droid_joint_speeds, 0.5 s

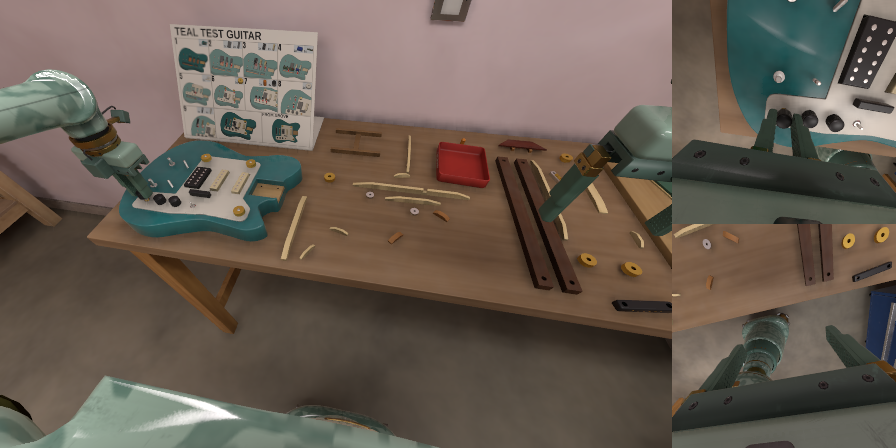R joints 116 61 -88 120 -117 126 -163, 393 -265 1120, 0 0 -100, 0 -100 0, 110. L joints 97 70 -102 76 121 -93 31, 485 524 936, 0 0 -100, -5 -100 0, 21. Torso joints 330. Base. Head 10 52. Camera 143 13 1359, 61 11 -79, 17 -98 0

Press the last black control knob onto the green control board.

[0.00, 0.00, 0.00, 0.00, 0.00, 0.00, 0.00, 0.00, -0.06, -0.02, 0.00, -0.03, -0.03, 0.07, -0.04, 1.00, 0.000, 0.000, 0.000, 0.000, 0.00, 0.00]
